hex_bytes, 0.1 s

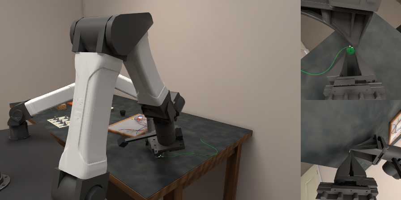R 23 347 680, 14 80 59, -13 -57 81, 0. L 37 364 707, 10 76 -64, -99 2 -13, 24. Camera 394, 0 23 97, 100 -1 0

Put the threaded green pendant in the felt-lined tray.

8587EE7E2800800800FFF800800800800800800B2C
